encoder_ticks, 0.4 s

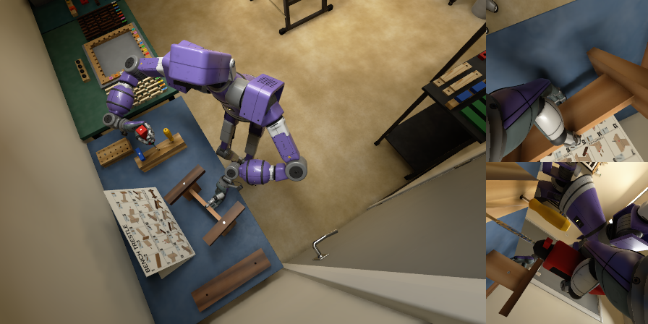R joints 34 74 -26 94 -15 88 -12, 380 -241 1049, 48 88 1, -88 48 3, 2, tips 14 36 122, 22 57 124, 5 49 123, -12 54 120. L joints 54 53 -73 122 -5 -56 -108, 494 135 888, 97 -26 0, 0 0 100, 63, tips 15 -6 124, 21 -84 126, 4 -85 125, -12 -85 122. Torso joints 461. Base. Camera 587 465 2111, -29 -23 -93, -49 87 -6
2429,2886,1748,3115,1872,3044,1908,2,14,36,122,22,57,124,5,49,123,-12,54,120,2667,2648,1220,3441,1995,1414,818,63,15,-6,124,21,-84,126,4,-85,125,-12,-85,122,461,0,0,2048

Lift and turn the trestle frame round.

2431,2884,1737,3113,1853,3038,1923,0,16,46,119,21,47,121,5,49,123,-12,53,120,2664,2649,1221,3440,1989,1418,821,48,19,-62,106,20,-53,120,4,-69,122,-12,-76,121,461,0,0,2048
